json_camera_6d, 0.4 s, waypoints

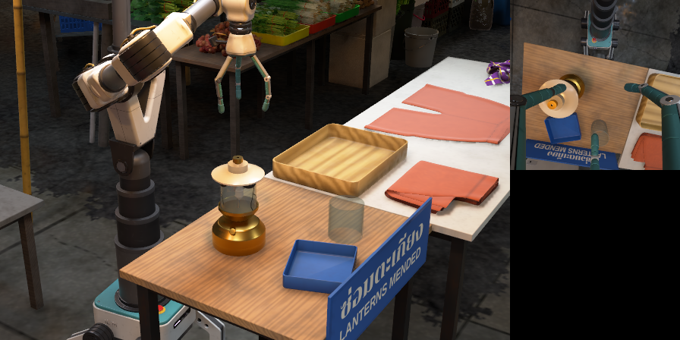R -37 -184 2140, 1 91 42, 79 -26 55, 123, tips 0 -67 200, 59 34 200, -59 34 200. Base. Camera 1092, 0 -91 -42
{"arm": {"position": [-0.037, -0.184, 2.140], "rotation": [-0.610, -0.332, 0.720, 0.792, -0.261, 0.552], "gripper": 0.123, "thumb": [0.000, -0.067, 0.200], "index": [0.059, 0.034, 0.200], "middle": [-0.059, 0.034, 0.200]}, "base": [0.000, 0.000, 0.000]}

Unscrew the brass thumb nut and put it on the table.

{"arm": {"position": [-0.044, -0.100, 2.052], "rotation": [-0.292, -0.395, 0.871, 0.956, -0.125, 0.264], "gripper": 0.088, "thumb": [0.000, -0.049, 0.200], "index": [0.043, 0.024, 0.200], "middle": [-0.043, 0.024, 0.200]}, "base": [0.000, 0.000, 0.000]}
